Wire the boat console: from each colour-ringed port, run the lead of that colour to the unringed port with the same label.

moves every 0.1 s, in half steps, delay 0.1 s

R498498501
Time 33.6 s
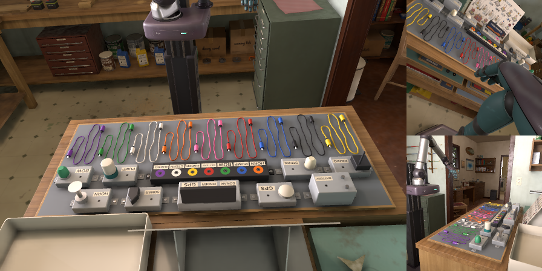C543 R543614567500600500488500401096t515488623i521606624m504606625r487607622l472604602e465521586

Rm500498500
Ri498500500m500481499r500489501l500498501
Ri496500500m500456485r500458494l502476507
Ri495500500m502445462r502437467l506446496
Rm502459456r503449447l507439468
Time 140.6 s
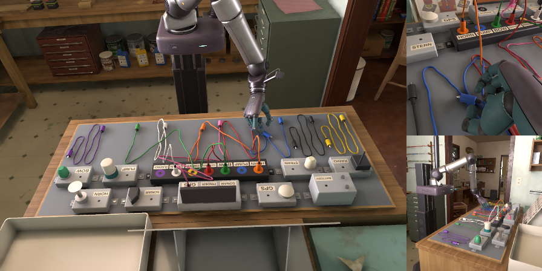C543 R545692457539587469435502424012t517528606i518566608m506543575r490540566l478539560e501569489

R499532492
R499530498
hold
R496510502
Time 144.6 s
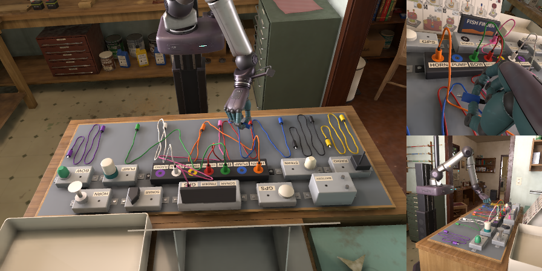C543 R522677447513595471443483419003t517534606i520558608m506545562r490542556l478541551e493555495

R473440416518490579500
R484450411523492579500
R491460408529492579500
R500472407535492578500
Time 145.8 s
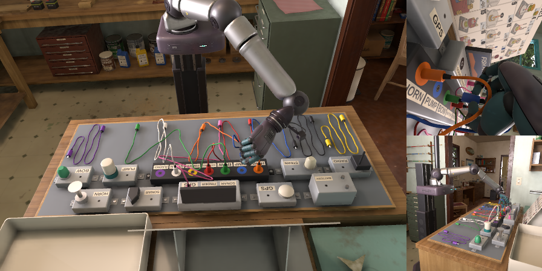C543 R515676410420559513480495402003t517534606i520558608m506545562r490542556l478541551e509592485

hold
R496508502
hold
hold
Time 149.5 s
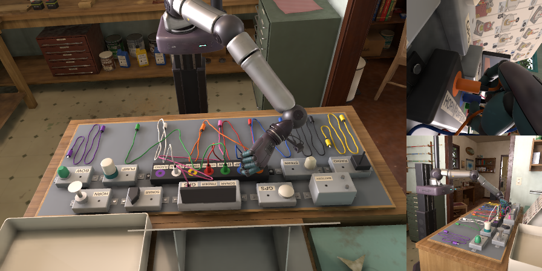C543 R515687409419557511482493402002t516535606i518558609m506545562r490543556l478541551e512606486

R501528508
R501528506
R497498503502500499500
R497496503
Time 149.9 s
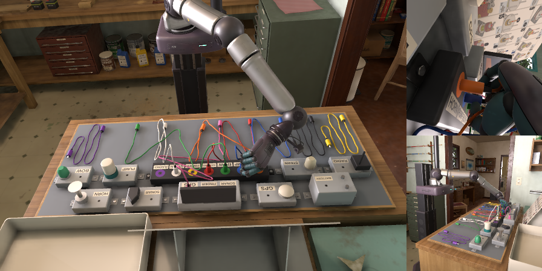C543 R516687409419557511481493402002t513535606i518558609m506545562r490543556l478541551e512607486

hold
hold
hold
hold
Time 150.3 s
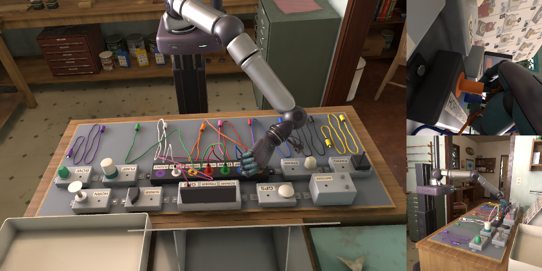C543 R516687409419558512481494402002t514535606i518558609m506545562r490543556l478541551e512606486

R498498505t506521486i505477483m500500501
R500494504t505512493i503487491m500499505r500498504l500500502
R507476501498500490500t503497500i500504497m500497508r500496505l501497505
R514456496497500482500t502491501i499510498m500499507r500498505l500498504
R519438488495500474500t502489501i499511498l500499503
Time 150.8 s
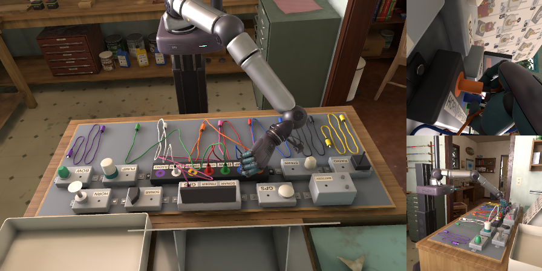C543 R516687410419558512481494402002t516535606i518559609m506544567r490541559l478541553e512605485

R519436483495500472500i499507500m500501505r500500502l500500502
R512452486497500477500t500498500r500500502
R506472493i500499501r500500502l501500502
Rr500500502
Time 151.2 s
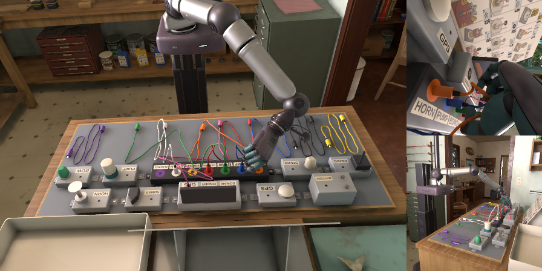C543 R519678407428569510481494402017t518525607i517569607m506544574r490540563l478539557e508594484

Rr500500502l501500502
Rr500500502
Rl500500501
R501484502t500502499i500497499
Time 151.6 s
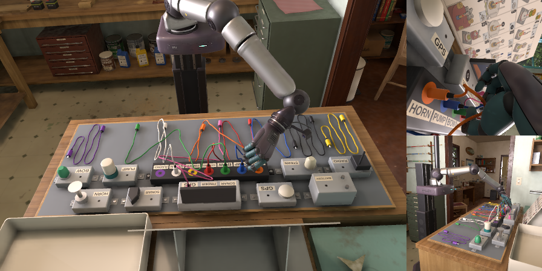C543 R520677407430571510480494402015t517526607i517568608m506544574r490540566l479539559e507592484

R507460501497500499500t500507497i501493497m500500498r500500498l500500498
R526438511490508491500t500503499i500497499m500500499r500500499l501500500
R546424526476524480500t501508498i501493498m500500497r500500498l500500498
R564430544464538467500t500498502i499503502m500500501r500500501l500500501
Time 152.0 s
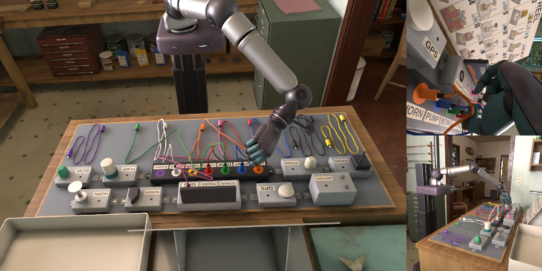C543 R522671407432572509478492403008t517530605i518563606m506544573r490540565l479539559e507590485

R575446559455548460500
R579468569451552456500r500500502
R581486572451556456500
R581498574450556454500t500499500
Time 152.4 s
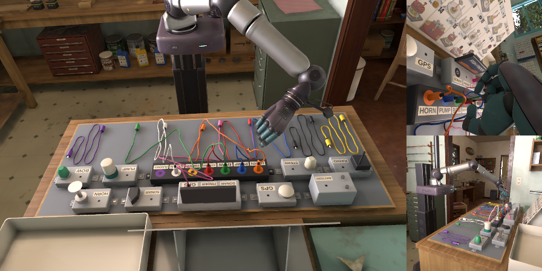C543 R535664416451587505452477415011t517529607i517566608m506544574r490540566l479539559e511583489

R580508575450558454500
R578516576450558454500e544504531
R578522576451558456500
R577530574451558456500
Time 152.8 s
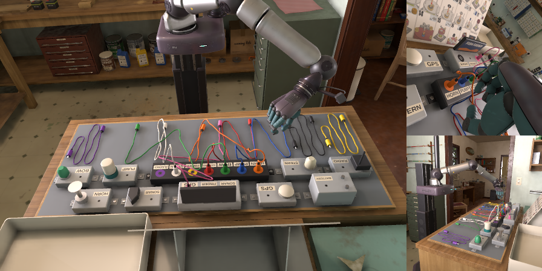C543 R549666426473596491423473442012t517528607i517566608m506544574r490540566l479539559e516582493

R574536571451558456500
R568544567451560456500
R564554564451560456500
R559566557452558458500
